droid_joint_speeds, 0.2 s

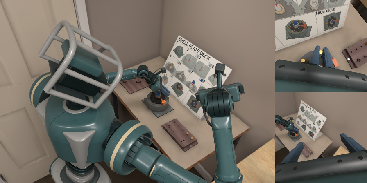R joints 32 82 35 123 -80 92 -5, 350 -359 505, 83 25 -49, 47 -80 38, 110. L joints 56 17 -58 77 -121 57 -9, 603 -19 102, 40 -56 -72, -81 -58 0, 10. Torso joints 447. Base. Camera -273 -513 1037, 57 46 -68, 63 -78 -1

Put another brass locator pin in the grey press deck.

[0.00, 0.00, 0.00, 0.00, 0.00, 0.00, 0.00, 0.00, 0.01, -0.01, 0.00, -0.04, 0.02, -0.01, -0.03, 1.00, 0.000, 0.000, 0.000, 0.00]
